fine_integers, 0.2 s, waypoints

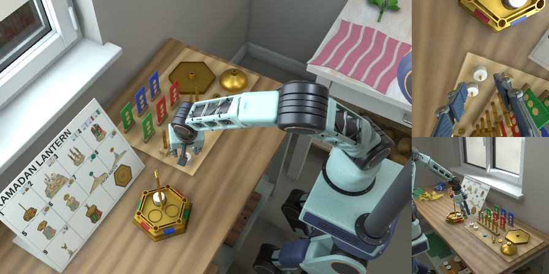R 496 126 118, 19 -23 -96, 79 62 0, 54. Base. Camera 70 757 1242, 29 -51 -81, -87 -50 1
49571,12591,11751,12504,25760,-1839,5401,0,0,0

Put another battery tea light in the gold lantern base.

51031,10663,9452,12095,25475,-2028,5402,-6,5,1
